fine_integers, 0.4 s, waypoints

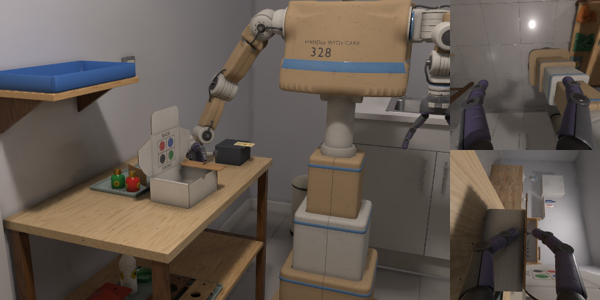R 272 -410 81, 79 62 -1, 1 0 100, 24, tips 0 -21 146, 0 20 147. L 278 299 217, 0 0 -100, 0 -100 0, 126, tips 0 75 146, 0 -74 147. Base. Camera 1704 236 574, -89 -36 -27, -37 93 0
27192,-41016,8143,8266,16878,16819,2390,0,-2062,14584,0,1988,14670,27840,29939,21703,31410,21,-23,12610,0,7456,14602,0,-7403,14656,0,0,0

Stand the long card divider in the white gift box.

27150,-41011,8104,8270,16879,16807,1254,0,-1449,14588,0,1488,14670,27844,29941,21704,31405,21,-10,12610,0,7456,14602,0,-7403,14656,-17,-7,2
